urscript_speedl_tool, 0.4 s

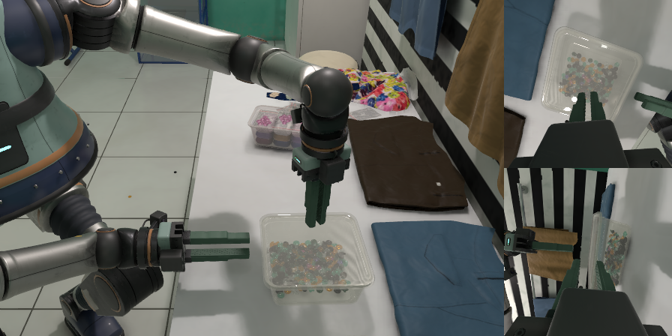R -14 577 594, 100 1 4, -1 100 0, 25. L 107 526 608, 1 100 0, -90 1 -43, 8. Camera 656, 0 57 82, 100 0 0

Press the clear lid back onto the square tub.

speedl(in_tool([0.057, -0.112, -0.057, -0.01, 0.00, 0.00]), a=5) # right
rq_move(5) # right
speedl(in_tool([-0.058, -0.009, -0.129, 0.00, 0.01, 0.00]), a=5) # left
rq_move(61) # left
